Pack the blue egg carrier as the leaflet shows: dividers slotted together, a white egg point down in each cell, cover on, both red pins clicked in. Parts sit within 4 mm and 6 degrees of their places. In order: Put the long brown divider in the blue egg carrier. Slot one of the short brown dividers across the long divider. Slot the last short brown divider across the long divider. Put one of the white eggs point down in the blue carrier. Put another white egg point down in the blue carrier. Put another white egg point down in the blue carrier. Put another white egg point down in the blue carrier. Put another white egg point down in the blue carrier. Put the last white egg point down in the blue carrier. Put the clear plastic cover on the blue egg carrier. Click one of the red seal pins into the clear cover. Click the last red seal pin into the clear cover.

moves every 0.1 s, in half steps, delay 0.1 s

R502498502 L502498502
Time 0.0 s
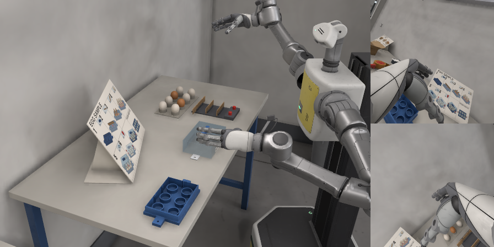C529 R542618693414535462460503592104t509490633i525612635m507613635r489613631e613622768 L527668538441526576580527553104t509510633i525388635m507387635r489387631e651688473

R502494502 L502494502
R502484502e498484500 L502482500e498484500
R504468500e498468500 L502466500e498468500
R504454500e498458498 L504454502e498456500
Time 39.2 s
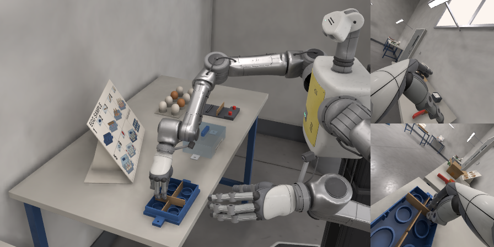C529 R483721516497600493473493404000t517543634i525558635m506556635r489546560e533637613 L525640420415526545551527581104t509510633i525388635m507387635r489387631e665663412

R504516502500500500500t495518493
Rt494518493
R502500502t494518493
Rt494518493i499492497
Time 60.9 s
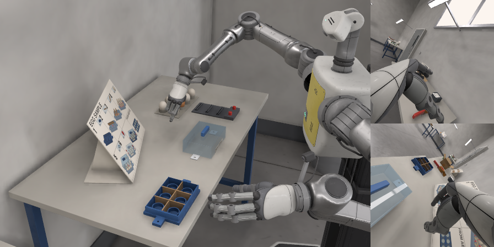C529 R489700630473596502474494404030t513519634i517583635m507547580r489544572e576616692 L526640420415526545551527581104t509510633i525388635m507387635r489387631e665663412

R506500616505500508500e547512528
R504498614505500508500e538514523
R504500614505500508500e538516521
R504502614505500508500e532518517
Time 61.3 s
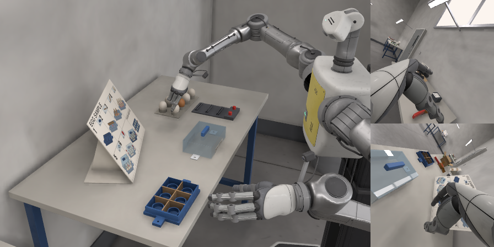C529 R489700651467594504474495403030t513519634i517583635m507547580r489544572e587619699 L526640420415526545551527581104t509510633i525388635m507387635r489387631e665663412

R504504614505500508500e527518514
R503512612505500508500e517524511
R503522610505500508500e509528507
R504534594505500508500e498530504
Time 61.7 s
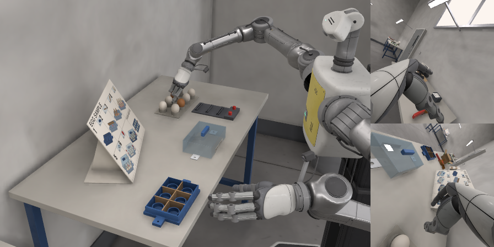C529 R489701679461592507475497403030t513519634i517583635m507547580r489544572e593623703 L526640420415526545551527581104t509510633i525388635m507387635r489387631e665663412

R504546568504500506500
R501546540
R501534516502500502500
R502518502
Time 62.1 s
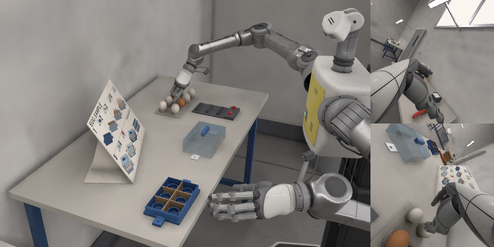C529 R490710694458590509475498403030t513519634i517583635m507547580r489544572e593630703 L526640420415526545551527581104t509510633i525388635m507387635r489387631e665663412

hold
hold
hold
hold
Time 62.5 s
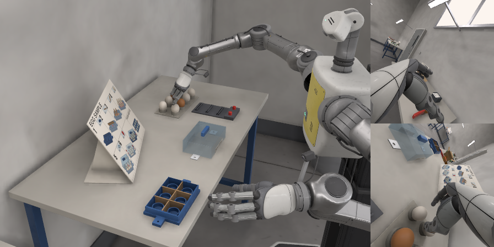C529 R490712695457590509475498403030t513519634i517583635m507547580r489544572e593632703 L526640420415526545551527581104t509510633i525388635m507387635r489387631e665663412

hold
hold
hold
R502498498
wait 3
R502512498
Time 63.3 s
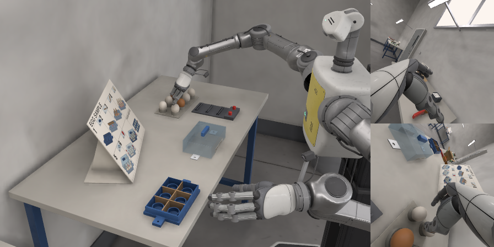C529 R489712694457590509475498403030t513519634i517583635m507547580r489544572e593631703 L526640420415526545551527581104t509510633i525388635m507387635r489387631e665663412

R502526496
R502534496
R502530498
R504522500
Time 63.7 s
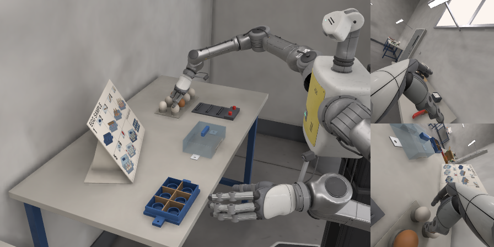C529 R489717694457590509475498403030t513519634i517583635m507547580r489544572e592634703 L526640420415526545551527581104t509510633i525388635m507387635r489387631e665663412

R502512500
hold
R502500500
hold
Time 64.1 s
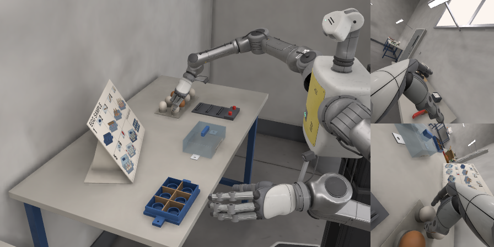C529 R489721694457590509475498403030t513519634i517583635m507547580r489544572e591636702 L526640420415526545551527581104t509510633i525388635m507387635r489387631e665663412

hold
Rt501504500i500497500
Rt501506500i500495500
hold
Rt501504500i500495500
Rt500499500i500495500
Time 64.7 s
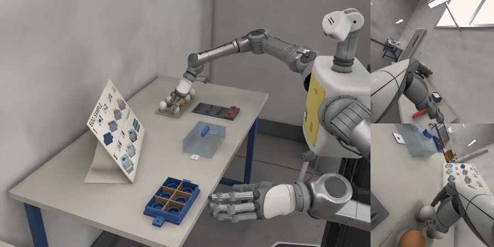C529 R489721694457590509475498403024t514523634i517579636m507547580r489544572e591636703 L526640420415526545551527581104t509510633i525388635m507387635r489387631e665663412

Rt500503499i500496499m500500499r500500499
Rt501509498i501492498m500500497r500500497
Rt501513498i501490498m500500496
Rt501512498r500500497
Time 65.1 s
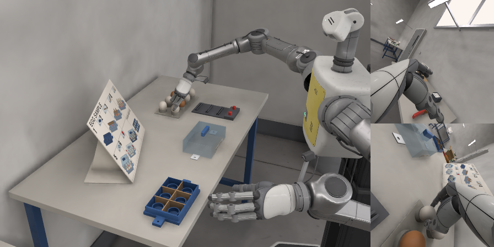C529 R489721694457590509475498403022t514524634i517576635m507547579r489544570e591636703 L526640420415526545551527581104t509510633i525388635m507387635r489387631e665663412

Rt501512498i501489498m500500497r500500497
R502490500t501512498m500500497r500500497
R502476500t501512498m500500497r500500497
R502454498t501512498m500500497r500501497e504472502
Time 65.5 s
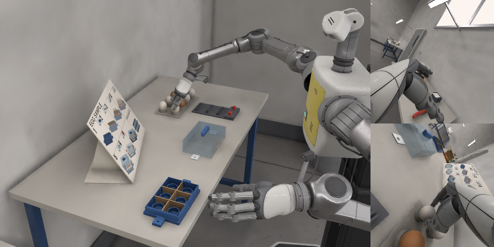C529 R489720694457590509475498403020t514525634i517576635m507547575r489544566e591636703 L526640420415526545551527581104t509510633i525388635m507387635r489387631e665663412

R501430492t501512497i501488497m500500497r500501497e508460503
R502414480500498500500t501512497m500500497r500501497e510454503
R501406460500494500500t500512497m500500497r500501497e510454501
R499416438500492500500t500513497m500501498e506456498
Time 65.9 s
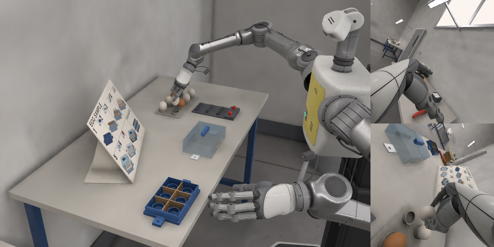C529 R490705691457590509476498403020t514525634i516575635m507547570r489545562e594628703 L526640420415526545551527581104t509510633i525388635m507387635r489387631e665663412

R495434418500492498500t501513497i502487497m500501498r500501499
R496456404500490498500t501514497m500501499r500501499
R495474394500488500500t501514497m500501499
R495484392498488502500t501514497i501487497e475490488
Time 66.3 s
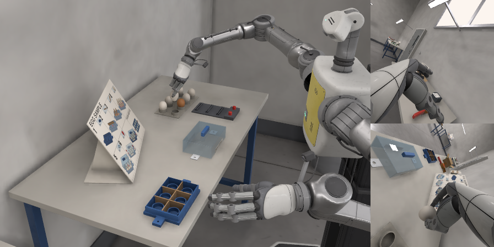C529 R488693673457590507483499401021t514525634i517575635m507548568r489546560e594620703 L526640420415526545551527581104t509510633i525388635m507387635r489387631e665663412

R497492392498490500500t501514497e469490485
R497496390500490500500t501514497e462492481
R497500390500488500500t500514497e458498479
R497498392498488500500t501514497e458496477
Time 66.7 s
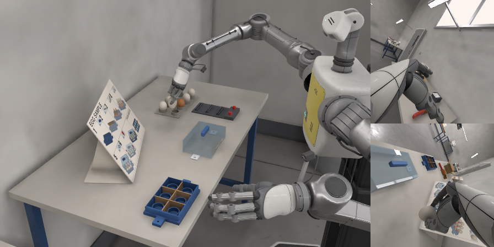C529 R487691649456590503491499400021t514525634i517575635m507549568r489546560e588618699 L526640420415526545551527581104t509510633i525388635m507387635r489387631e665663412

R497498392498490502500t501514497e451494472
R497498392500490502500t501514497e449494468
R497498392500488500500t501514497e447494464
R497498392498488500500t500514497e442496459
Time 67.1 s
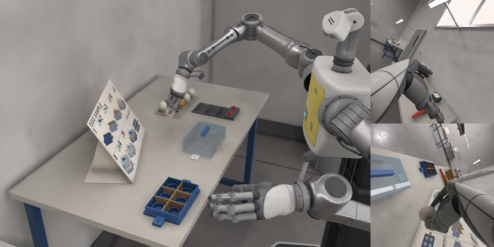C529 R486692626456590500499499400021t514525634i516575635m507549568r489546560e578617694 L526640420415526545551527581104t509510633i525388635m507387635r489387631e665663412

R495498392498488502500t500514497e442496455
R497498392498490502500t500514497e442496451
R497496394500490500500t500514497e441494445
R497498394500488500500t500514497e443498443
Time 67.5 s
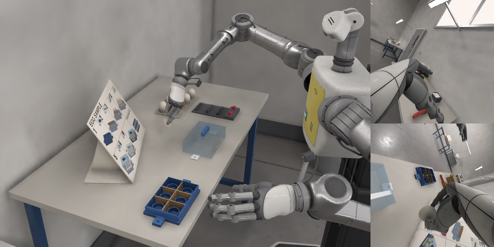C529 R484692602457590496507499400021t514525634i516575635m507549568r489546560e566615684 L526640420415526545551527581104t509510633i525388635m507387635r489387631e665663412

R497498394498488502500t500514497e445502440
R497498392498490502500t500514497e444500432
R497498394498490500500t500514497e446502428
R497496394498488500500t500514497e450506428
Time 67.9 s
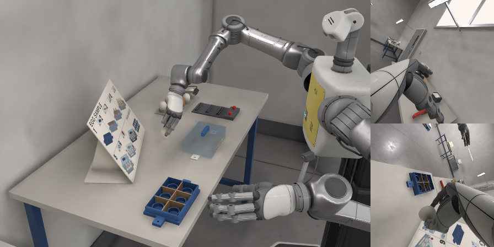C529 R483692579457590492515499401021t514525634i516575635m507549568r489546560e554614671 L526640420415526545551527581104t509510633i525388635m507387635r489387631e665663412

R497496394500488502500t500514497
R497498394500490502500t500514497
R497498394498490502500t500514497e459512417
R497496394498490502500t500514497e463514415
